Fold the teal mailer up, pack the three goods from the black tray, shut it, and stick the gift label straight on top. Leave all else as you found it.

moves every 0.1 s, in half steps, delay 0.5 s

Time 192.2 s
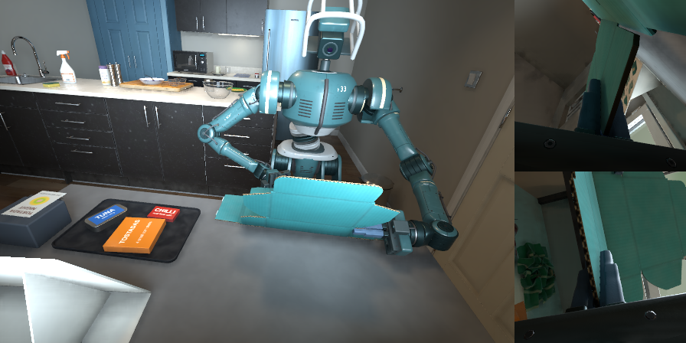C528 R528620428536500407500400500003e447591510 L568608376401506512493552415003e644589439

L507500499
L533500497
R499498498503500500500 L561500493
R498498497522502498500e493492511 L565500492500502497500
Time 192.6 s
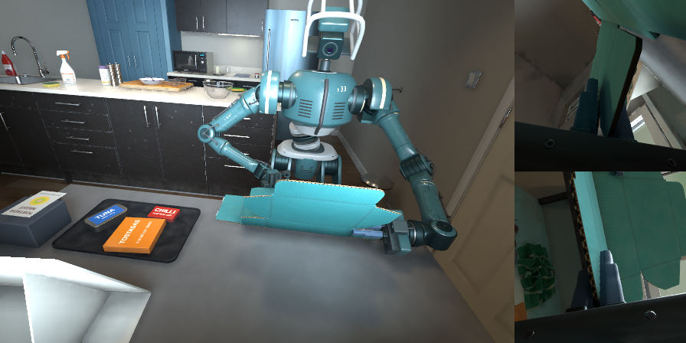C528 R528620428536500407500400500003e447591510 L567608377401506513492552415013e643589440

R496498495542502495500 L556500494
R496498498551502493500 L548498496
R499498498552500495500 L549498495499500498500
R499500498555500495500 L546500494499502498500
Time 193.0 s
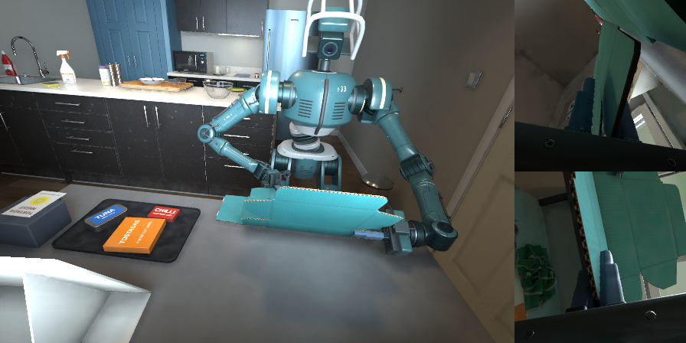C528 R529620428537501407500400500003e447591510 L570608376401505512492553415014e644589440

R499502498556502497500 L546502494
R499504498558502496500 L535500496
R497504500560500496500 L517500499
R497502500560500496500
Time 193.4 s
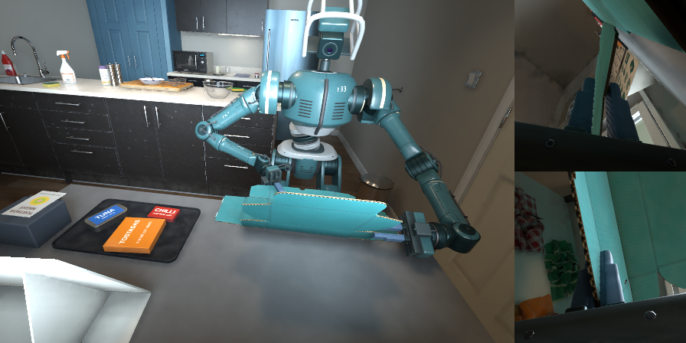C528 R528619427537522410497403475003e444587510 L582608375401506513492553416014e649587440

R499502498562500498500
R499504498564502498500
R499504498566502497500
R499504498573502496500
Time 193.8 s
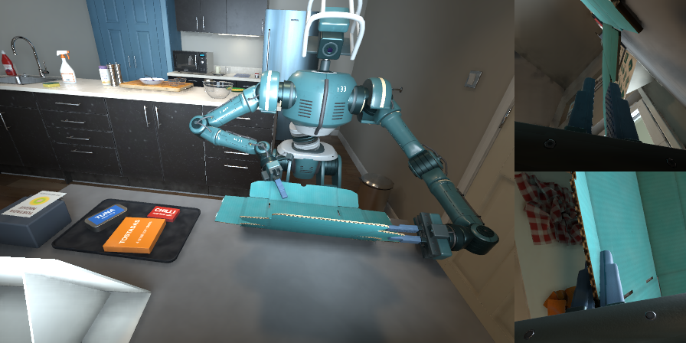C528 R528618426538552424493420441003e440580500 L592608374401507514492553415014e650585439

R498504497580500496500
R500502497559500497500
R503504500526502500500
R502504503507502502500
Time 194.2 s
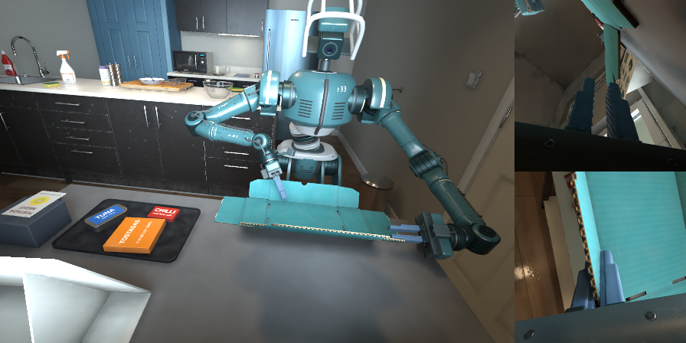C528 R528617425542577453491452413003e439573488 L592608374401507514492553415014e650585439

hold
L500502497498500497486
R500504503 L497514490478502479500
R501504507 L492528481453504456500
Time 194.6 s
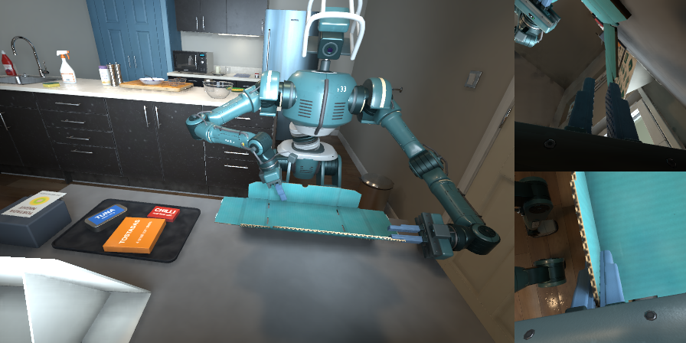C528 R528616424546589492491496400003e445572475 L592608374401507514492553415014e650585439

R500504510501502502500 L492536473437506442500e533468497
R500504510 L494536469432504439500e537470499
L497536467433504440500e534474504
R501504504 L495532468434506442500
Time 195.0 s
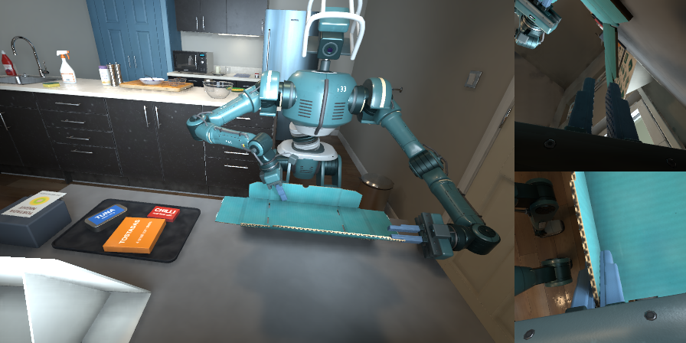C528 R528616424546589496490501401003e445572474 L592608374401508514492552415014e650584439

L473518501456504460500
L445502543482500484500
L459478570498492497500
L487454578501486502500
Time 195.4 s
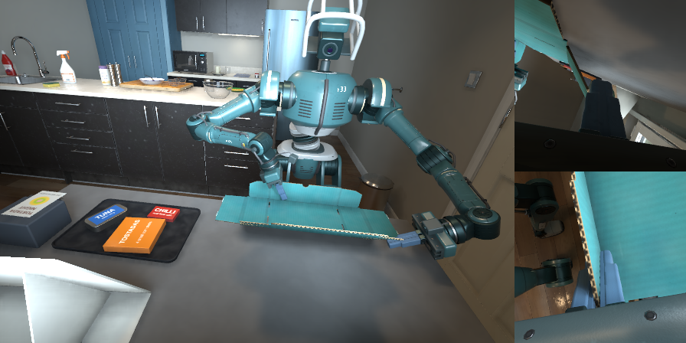C528 R528616426546589495489500401003e444572475 L591615369413549506502514401000e656579438

L477448578501482502500
L452452568501480502500
L422470546501476502500
L408494521503474500500
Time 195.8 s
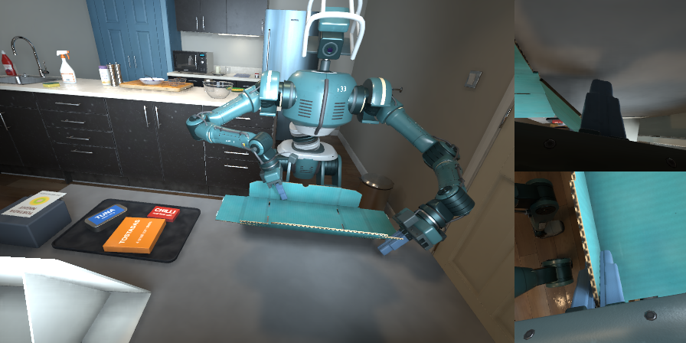C528 R529616426546589495489500401003e444572475 L586619368430571488498482402000e661576440

L407522494503474500500
L417544471501478502500
L448540472500486500500
L482518486500494500500
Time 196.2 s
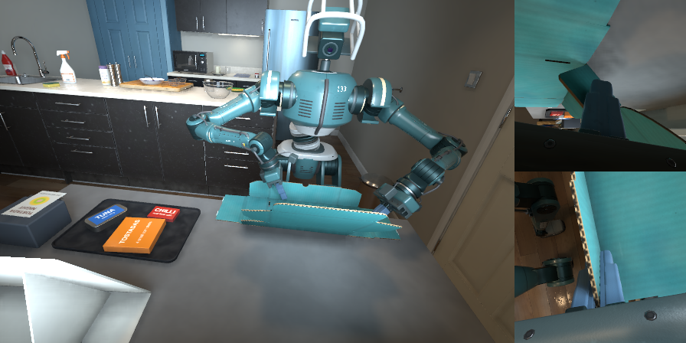C528 R528617426546589496489501401003e444572475 L578609385433571478511481403000e671573446

hold
hold
hold
hold
